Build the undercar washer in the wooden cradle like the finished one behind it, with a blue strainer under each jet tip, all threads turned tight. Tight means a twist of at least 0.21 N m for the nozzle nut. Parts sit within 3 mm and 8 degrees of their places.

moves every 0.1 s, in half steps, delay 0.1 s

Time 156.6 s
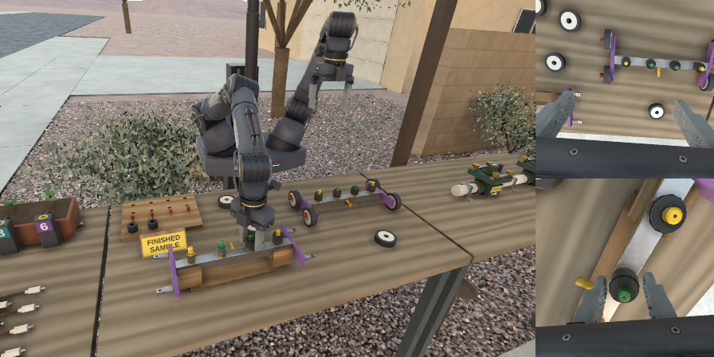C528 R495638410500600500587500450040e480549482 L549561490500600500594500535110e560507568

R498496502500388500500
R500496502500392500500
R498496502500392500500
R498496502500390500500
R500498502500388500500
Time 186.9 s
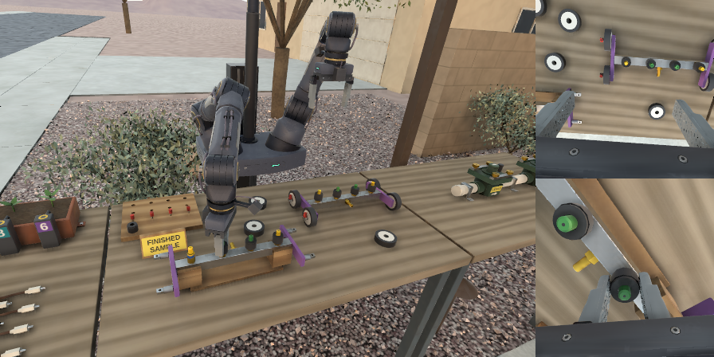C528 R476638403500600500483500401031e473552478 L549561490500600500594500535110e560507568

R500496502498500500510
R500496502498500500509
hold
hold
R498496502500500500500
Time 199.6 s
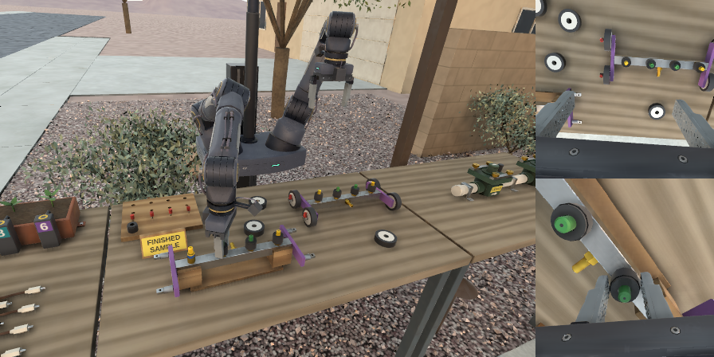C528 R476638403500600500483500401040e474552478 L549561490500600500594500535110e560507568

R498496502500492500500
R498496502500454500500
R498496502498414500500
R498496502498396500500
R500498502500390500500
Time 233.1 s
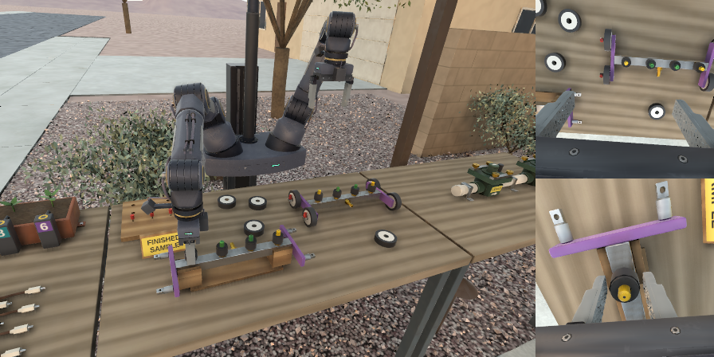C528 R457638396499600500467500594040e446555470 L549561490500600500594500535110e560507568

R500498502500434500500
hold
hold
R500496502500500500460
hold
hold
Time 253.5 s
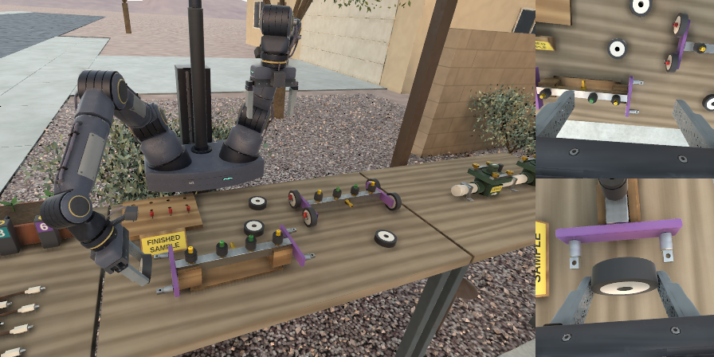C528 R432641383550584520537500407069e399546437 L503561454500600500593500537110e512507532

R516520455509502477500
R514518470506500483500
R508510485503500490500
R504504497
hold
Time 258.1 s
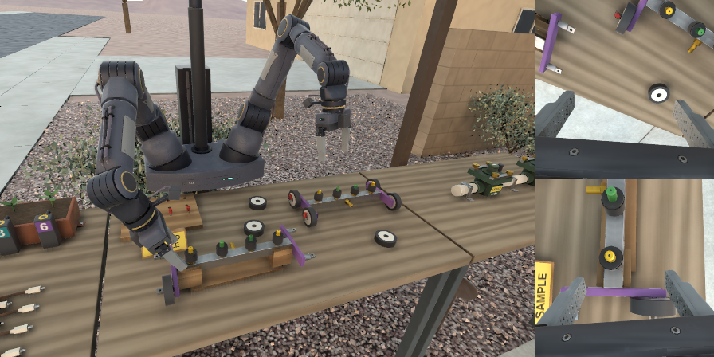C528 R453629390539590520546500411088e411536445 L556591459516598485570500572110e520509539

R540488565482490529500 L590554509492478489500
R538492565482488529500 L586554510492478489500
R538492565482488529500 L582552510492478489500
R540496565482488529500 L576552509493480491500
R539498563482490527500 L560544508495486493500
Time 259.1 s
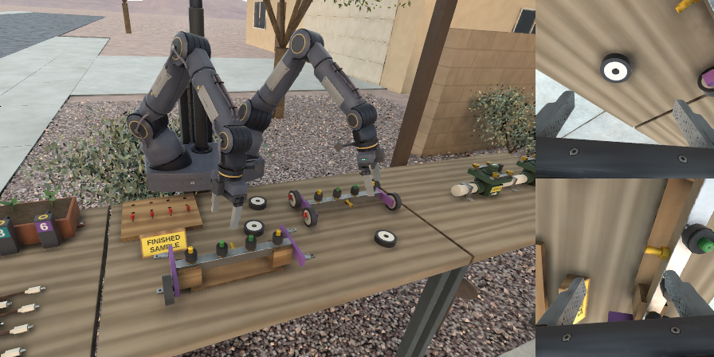C528 R476628425486598488564500423088e445523484 L592617463533593483545500589110e530517523

R539512561477488525500
R541514561477488523500
R538518557475488524500
R536524555475488524500
R531532550477490522500
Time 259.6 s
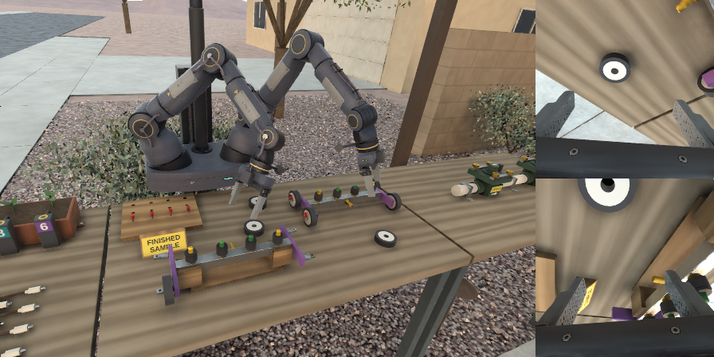C528 R487632442466587464572500431088e462534508 L592617463533593483545500589110e530517523

R529538544479490519500
R521540533482492515500
R514540524487494510500
R506530513493496505500
R503518508496498503500
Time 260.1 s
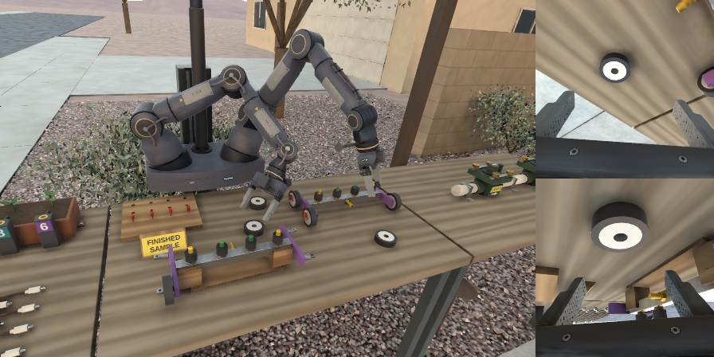C528 R495643452456572446578500437088e471552524 L592617463533593483545500589110e530517523

hold
hold
hold
hold
R496498501
L494492503
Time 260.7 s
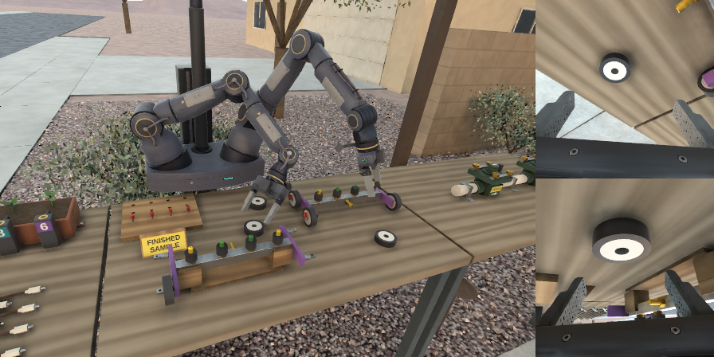C528 R495646453456571445578500438088e472554525 L592617463533593483545500589110e530517523

R496498501
R496496501
hold
hold
R496506501
R496516501
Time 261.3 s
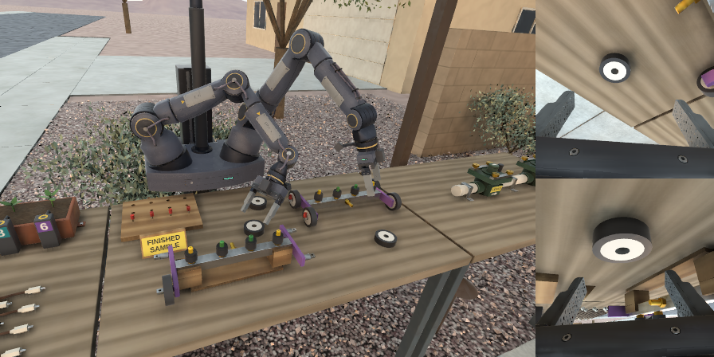C528 R495646453456571445578500438088e472554525 L592617463533593483545500589110e530517523

R496528499
R498534498
R498536500
R498530500
R498518500
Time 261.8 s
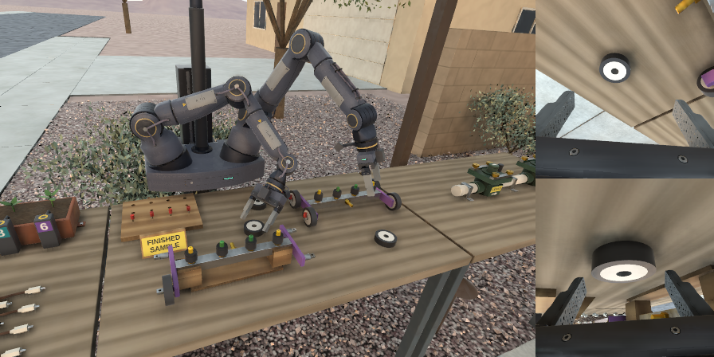C528 R495654453456571445578500438088e475560524 L592617463533593483545500589110e530517523

R498510500
hold
hold
R496496503500500500460
R496496503500500500460
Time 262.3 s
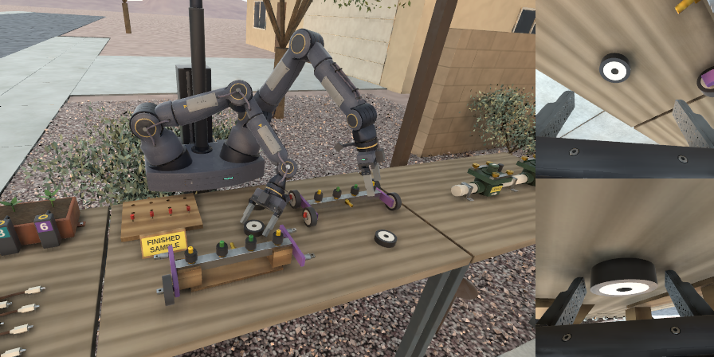C528 R495658452456571445578500438088e476562524 L592617463533593483545500589110e530517523

R498496500500500500460
R498496500
R498496500500500500460
R496496501500500500490
R496496501500500500490
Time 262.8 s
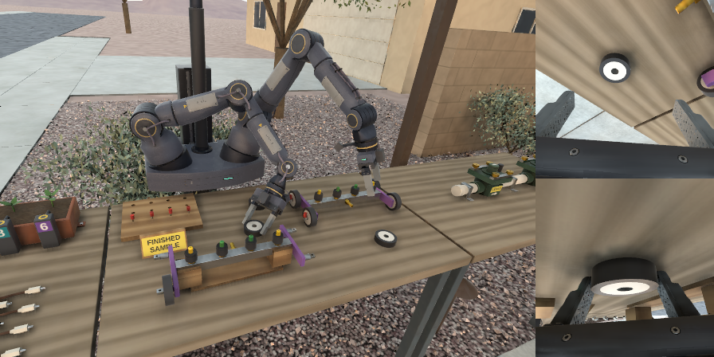C528 R495658452456571445578500438069e476562524 L592617463533593483545500589110e530517523

R498488502500500500490
R498474500502500498500
R492454497505502493500
R485436494511506490500
R476430487518510485500 L496494501
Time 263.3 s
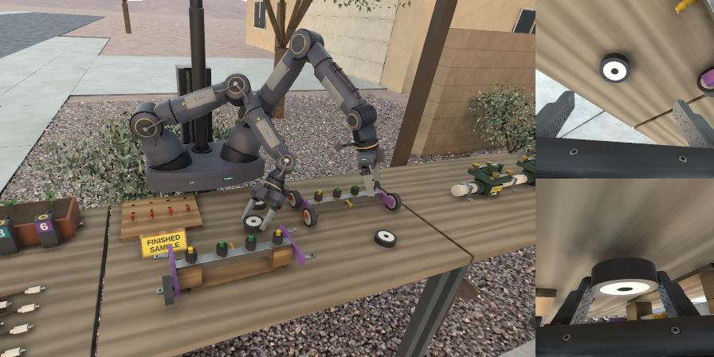C528 R494651452457574448577500437069e474557523 L592617463533593483545500589110e530517523

R465432481523510480500
R454440474525510476500
R447446467525512476500
R442456464523512477500
R440464460523512477500
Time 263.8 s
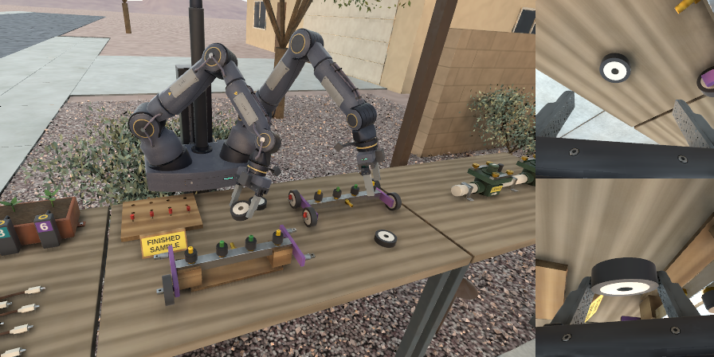C528 R483635445470591470571500429069e460532509 L592617463533593483545500589110e530517523

R437468458523512477500
R435472457523512475500
R433478457523512475500
R435484457521512475500
R435486455520510473500
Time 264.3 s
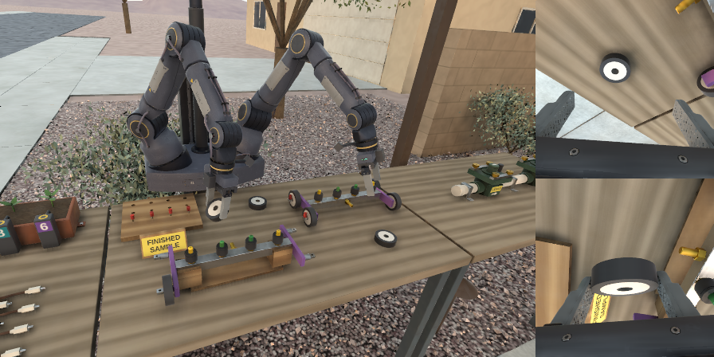C528 R466629433491599493562500422069e439518488 L592617463533593483545500589110e530517523

R435488455520510473500
R432492451520512471500
R434496451518512471500 L498496500
R437500453518512471500
R435504453518512471500
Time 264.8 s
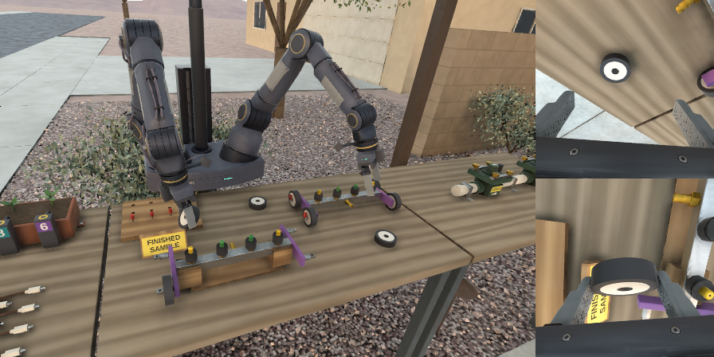C528 R448627420518598511553500415069e415516469 L592617463533593483545500589110e530517523

R437508453516510471500
R437512453516512469500
R441520454516512469500
R445530455516512469500
R452540460514512470500
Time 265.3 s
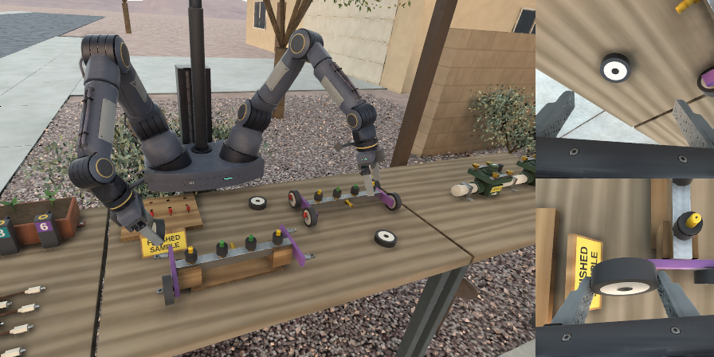C528 R432632406546586523544500410069e398525453 L591617463533593483545500589110e530517523

R461546465512510470500
R475548477509508477500
R488544488506506485500
R497532496503504492500
R500520500
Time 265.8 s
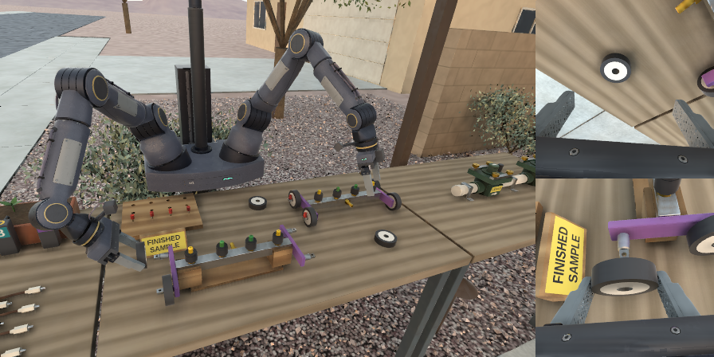C528 R424645399565571526537500407069e387543439 L591617462533593483545500589110e530517523

hold
R500498502500500500500
hold
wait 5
R503498504
R507498505
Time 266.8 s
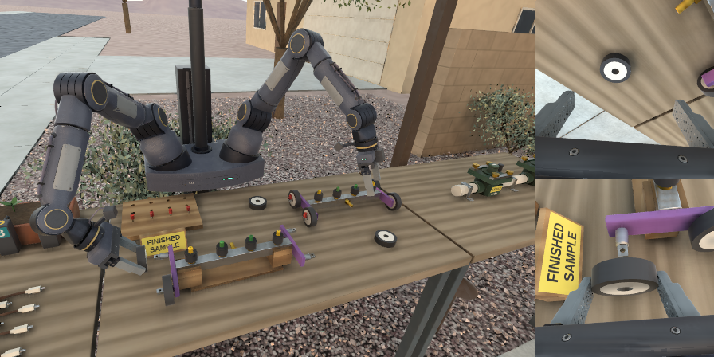C528 R424647399566571526537500407069e386545438 L591617463533593483545500589110e530517523

R509498507
R511498506
R511498505
R511498505
R509498507502500500500
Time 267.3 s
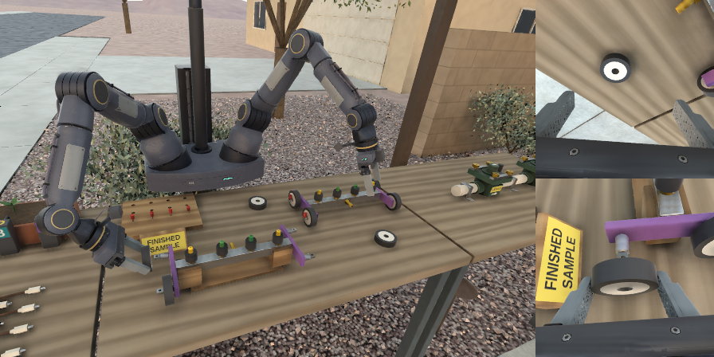C528 R427648400566571525537500407069e387545438 L591617463533593483545500589110e530517523

R509498507
R509498507
R509496507
R509496505
R511496505
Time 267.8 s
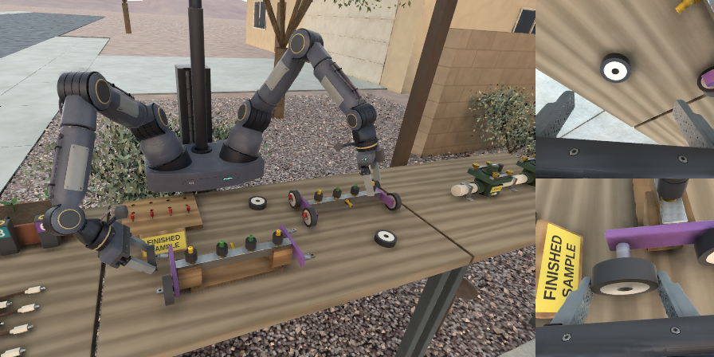C528 R430648401566571526537501407069e388545438 L591617463533593483545500589110e530517523

R511496506
R509496507
R509496507
R511496505
R511496505
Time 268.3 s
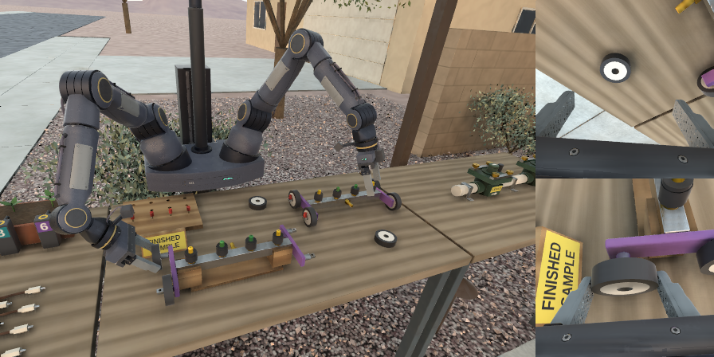C528 R433648402566571526537501407069e389544438 L591617463533593483545500589110e530517523

R509496507
R509496507
R509496505
R511496505
R509496507
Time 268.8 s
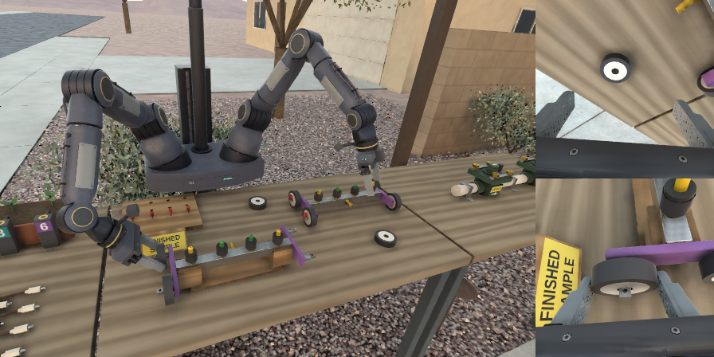C528 R436648403566571526537500407069e391544438 L591617463533593483545500589110e530517523

R509496507
hold
hold
hold
hold
R500496502500500500513 L504502497497496496500
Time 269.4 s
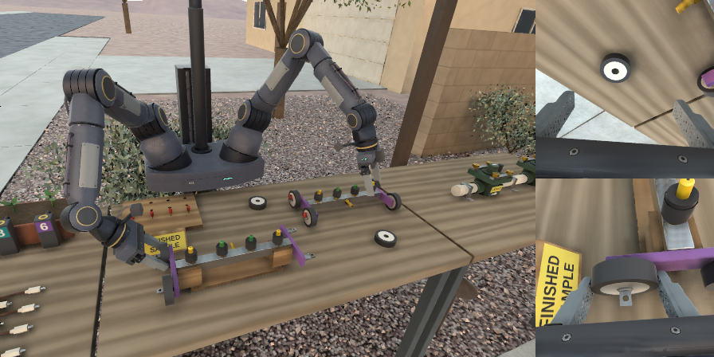C528 R438648404566571526537501407069e391543438 L591617463533593483545500589110e530517523

R498496502e509512493 L509512493497490494478
R494490499 L516524486497484490500
R490480497 L524530482496478486500
R481468495498498500500 L525532480494474485500
R475460495498496500500 L525534480493472483500
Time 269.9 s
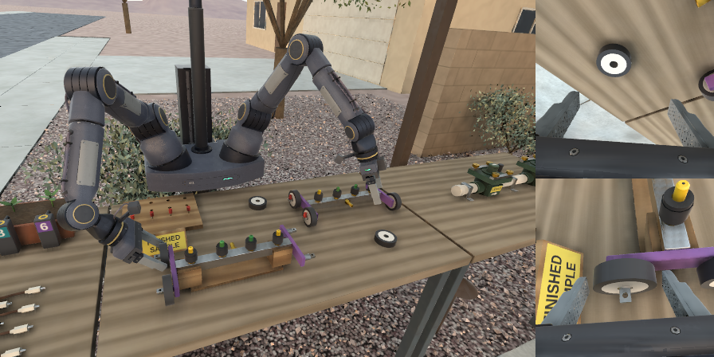C528 R436645403566571526537500407082e392542439 L596623459543589486531499595092e529520515

R476456501497488505500 L525534480495472482500
R479458507495480509500 L525534480497472482500
R482466515494472511500 L526534484498472484500
R480472519492468513500 L524534484498472484500
R481476523492468513500 L520534487499474482500
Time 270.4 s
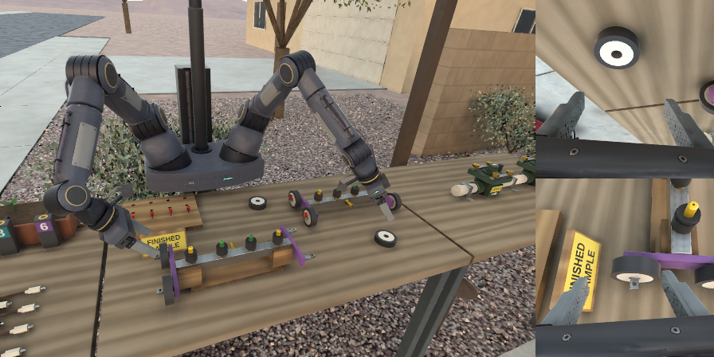C528 R430635405555576533552499415082e392536443 L603634453559581497505500600088e521531493

R477478525492468513500 L519536489501474482500
R476482528490468512500 L515534490500478486500
R477484525490468512500 L511532494500480488500
R477484525490468512500 L508526499501484490500
R475486526487468510500 L504516499501492494500
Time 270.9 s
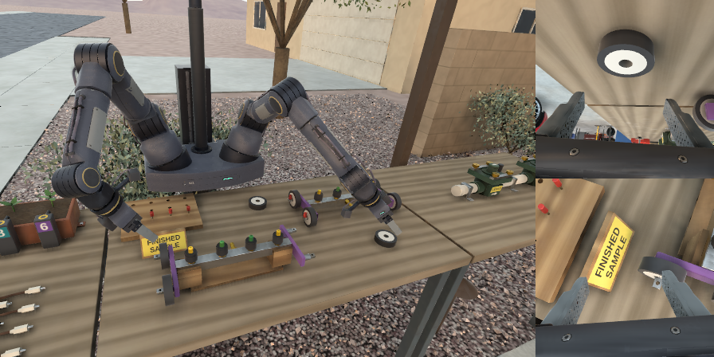C528 R424631411534585539576500435082e395530448 L608644450569572512483500598088e515549477

R475486526487468508500
R475486526487470508500
R475490526487468508500 L500496502500500500500
R475490526487468508500
R475490524485468506500
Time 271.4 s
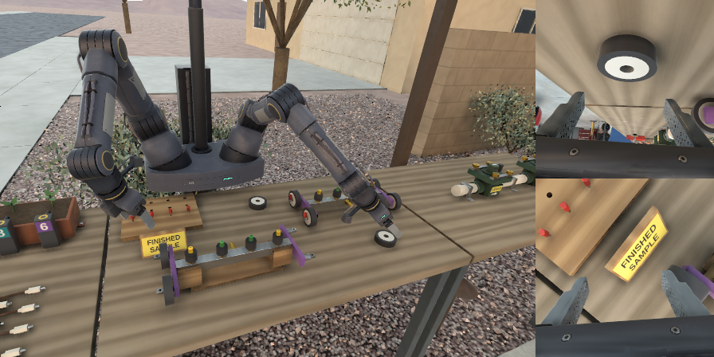C528 R417629418516592536592500461082e396523456 L608645450570571514480500598088e514553475

R477490523484468504500
R477492523484468504500
R477494523484468504500
R475494526486470502500
R477494525486470500500
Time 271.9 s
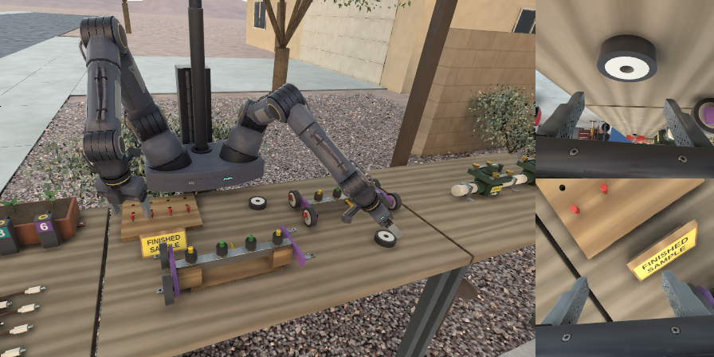C528 R411627424503597524600500490082e393516465 L608645450570571514481500598088e514553475

R477496523484468500500
R479496523484468500500
R479498523484470498500
R479500523485470496500
R479504523485468496500
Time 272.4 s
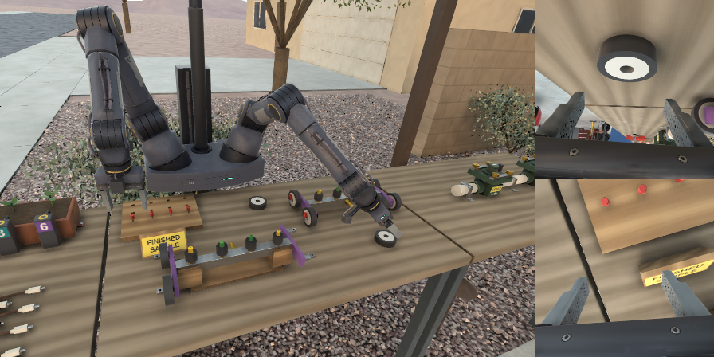C528 R405628430499600509598499520082e386511475 L608645450570571514481500598088e514553475

R483508521488472498500
R486510518490478497500
R490508514493486497500
hold
R498498502
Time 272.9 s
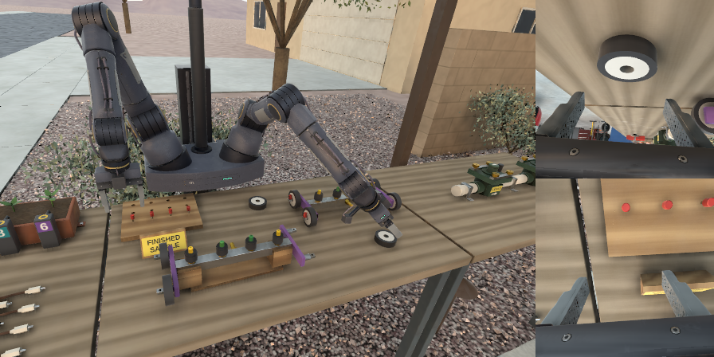C528 R401630434501600500592499539082e381509481 L608645450570571514481500598088e514554475

hold
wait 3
L500498502
L503498504
hold
hold
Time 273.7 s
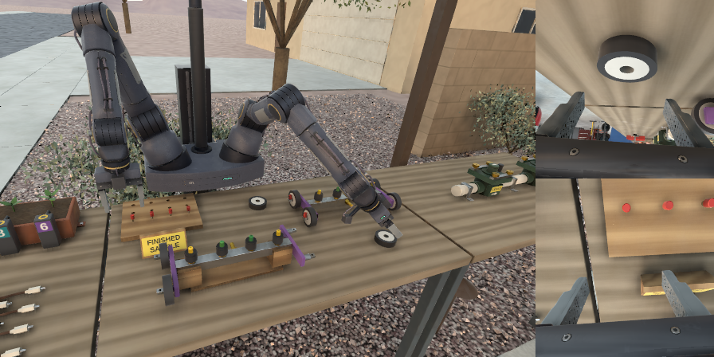C528 R401630434501600500592499539082e381509481 L608646450570571514481500598088e514554475

hold
L498504500
L498514500
L498528500
L498536500
L498536500
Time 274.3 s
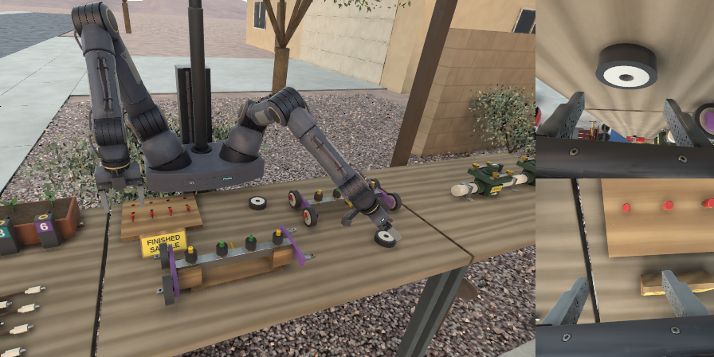C528 R401630434501600500592499539082e381509481 L608649450570571514480500598088e515557474

L500530502
L500520502
L498508502
L498502502
hold
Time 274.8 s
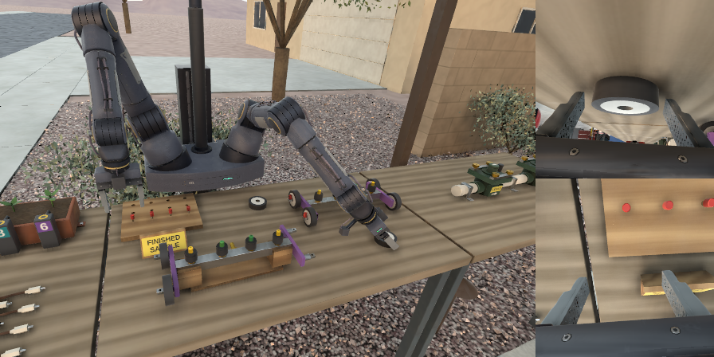C528 R401630434501600500592499539082e381509481 L608657450570571514480500598088e515563472

hold
L500496500500498500460
L500496500500498500460
L498496502500500500460
hold
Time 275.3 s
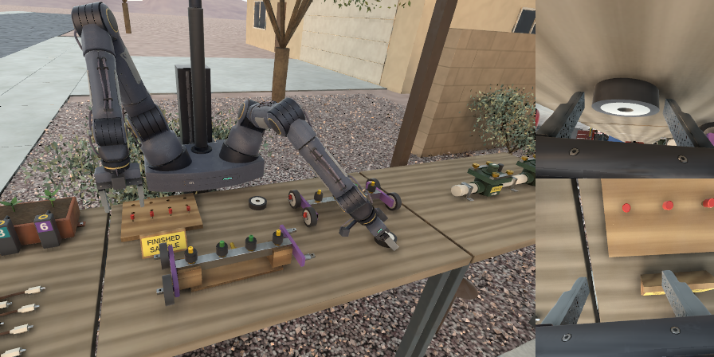C528 R401630434501600500592499539082e381509481 L608658450569571514480500598088e515563472

hold
L500496502500500500460
L500496502500500500490
L500496502500500500490
L500494502500500500490
L498488500
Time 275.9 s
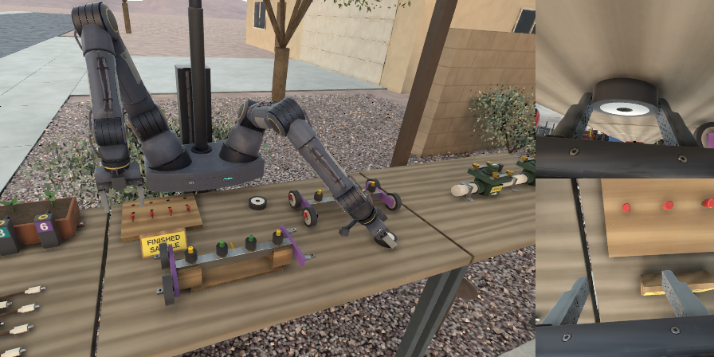C528 R401630434501600500592499539082e381509481 L608657450569571514480500598068e515563472

L494480499499500504500
L485472494496498513500
L477466491495498519500
L467468484494496527500
L459476480494496531500
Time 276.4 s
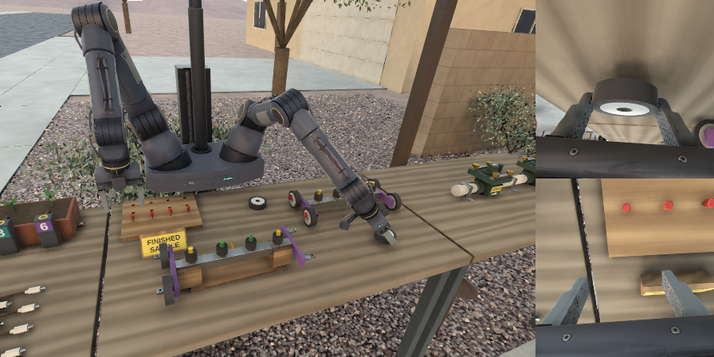C528 R401630434501600500592499539082e381509481 L605652448563576513479501598068e518555475

L456482476493496533500
L454486476491496534500
L452488477491496536500
L452488475491496536500
L452490475491496534500
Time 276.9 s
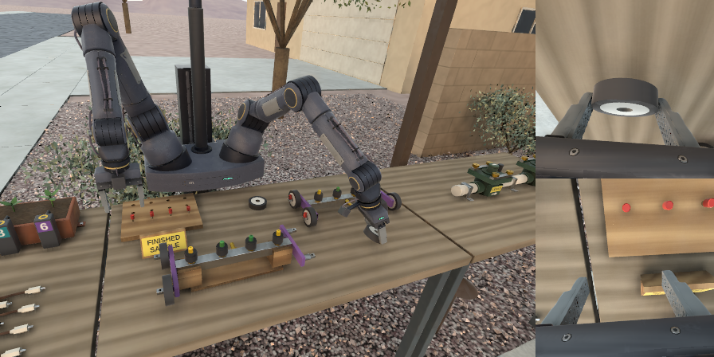C528 R401630434501600500592499539082e381509481 L593648442536593509475500597068e527547484

L450492475491496534500
L450492473491496534500
L452490475491496534500
L452492475489496534500
L450492473489498534500
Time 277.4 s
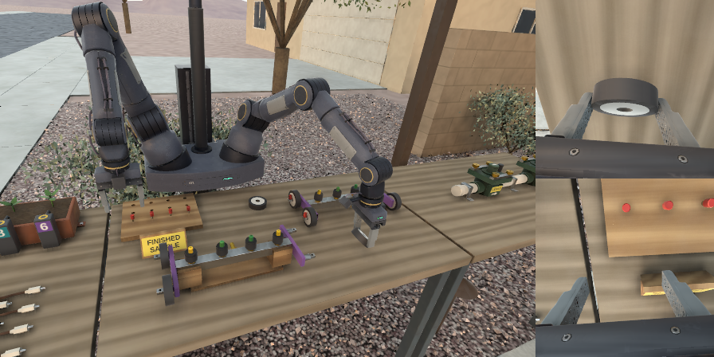C528 R401630434501600500592499539082e381509481 L580647434504600502472500596068e535549488

L450492473489498534500
L450492473489496534500
L452494475488496532500
L450494473489496534500
L450494473489496534500
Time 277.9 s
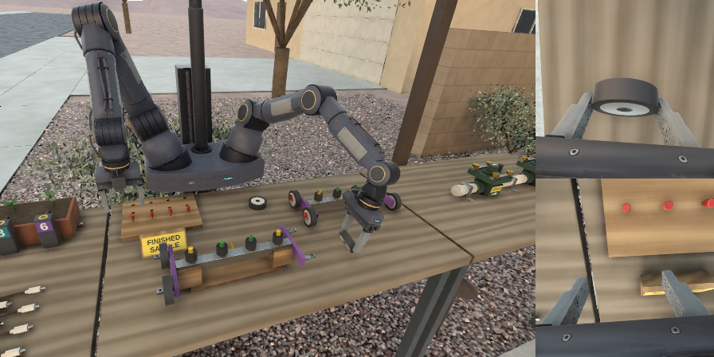C528 R401630434501600500592499539082e381509481 L566645426473596491469500595068e541554490

L450494473489496534500
L452496475488496532500
L454498476488496530500
L454502476488496530500
L458506478490496526500
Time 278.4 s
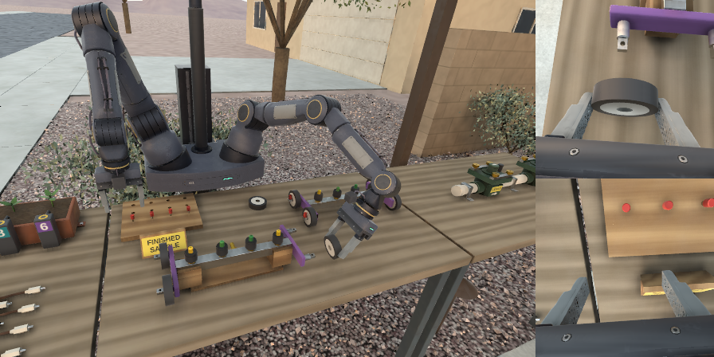C528 R401630434501600500592499539082e381509481 L553645418446581480465500594068e546563491

L469506484492498517500
L482502490495498511500
L492500497
hold
L498496502
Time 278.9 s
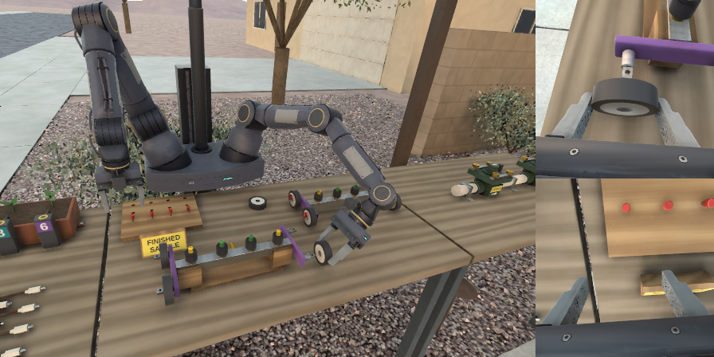C528 R401630434501600500592499539082e381509481 L546647414434571474463500593068e548569490

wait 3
L496496501
L492498499
L488498498
L488498498
L488498498
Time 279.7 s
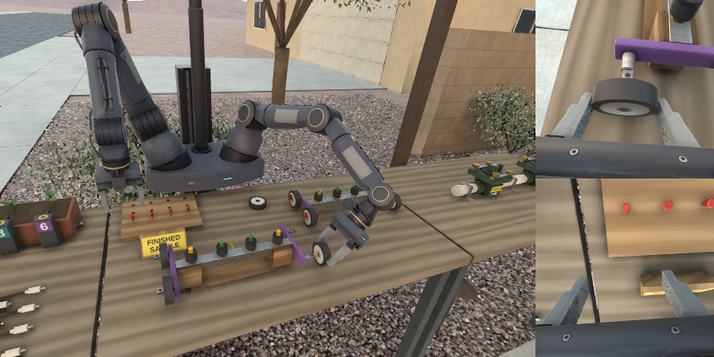C528 R401630434501600500592499539082e381509481 L545647414435571474463500593068e547569490

L490498497
L490496497
L488496498
L488496498
L488496498
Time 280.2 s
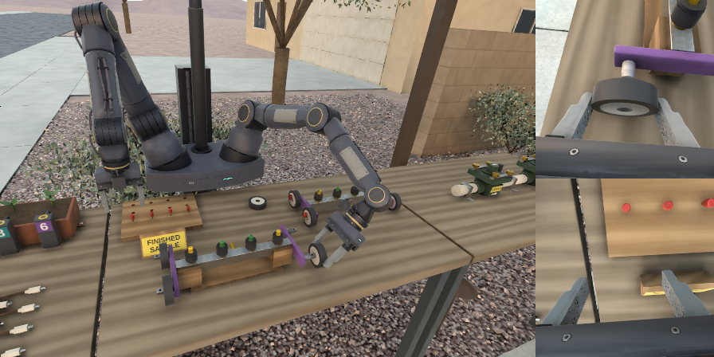C528 R401630434501600500592499539082e381509481 L542648412435571474463500593068e546568489

L488496500
L490494499
L490494497
L488496498
L488498498
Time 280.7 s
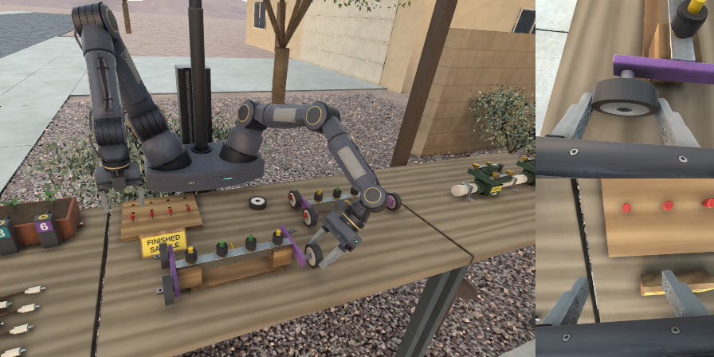C528 R401630434501600500592499539082e381509481 L539648411435571474463500593068e545567489

L490496497
L490496497
L488496498
L488496498
L490496497
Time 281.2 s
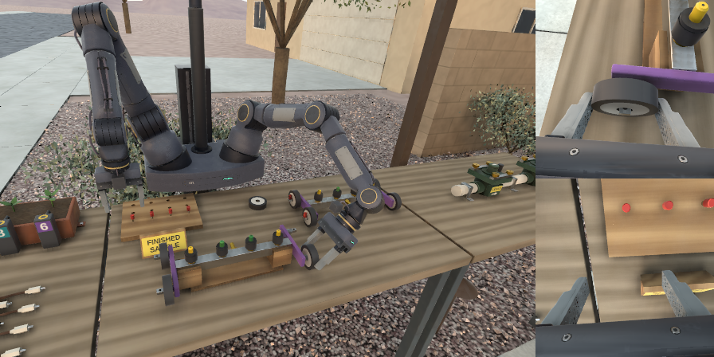C528 R401630434501600500592499539082e381509481 L536648410435571474463500593068e544566488

L490496497
L490496497
hold
hold
hold
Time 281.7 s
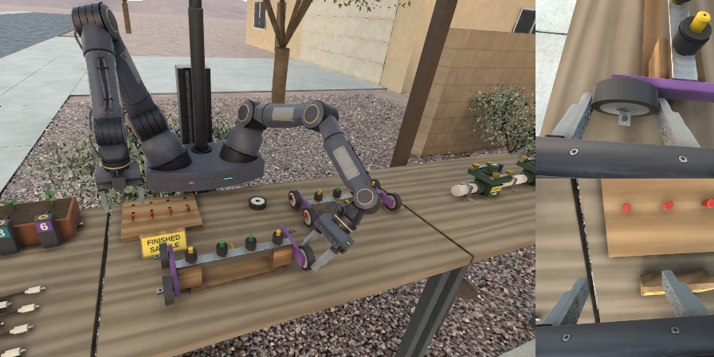C528 R401630434501600500592499539082e381509481 L534648409435571474463500593068e544566487

hold
L500496502498500500514
hold
L500496502500500500500
hold
